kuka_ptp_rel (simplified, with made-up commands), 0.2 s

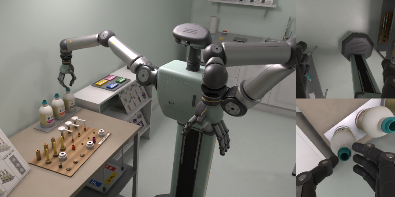R joints 18 119 -73 56 -53 52 71, 98 -868 213, 4 -2 -100, 94 -33 4, 25, tips 0 -22 145, 23 20 146, 0 21 147, -23 20 146. L joints 163 34 -133 113 -78 54 -119, 425 233 420, 0 0 -100, 0 -100 0, 126, tips 0 76 145, 23 -74 147, 0 -74 147, -23 -74 147. Torso joints 715. Base. Camera 1174 481 940, -75 -49 -44, -56 82 5

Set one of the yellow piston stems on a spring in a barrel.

R: PTP_REL {A1 2.45, A2 2.88, A3 3.19, A4 7.42, A5 -2.18, A6 -4.88, A7 2.42}
R: GRIP(24.9)
L: PTP_REL {A1 0.06, A2 0.05, A3 0.01, A4 0.06, A5 -0.02, A6 0.01, A7 0.02}
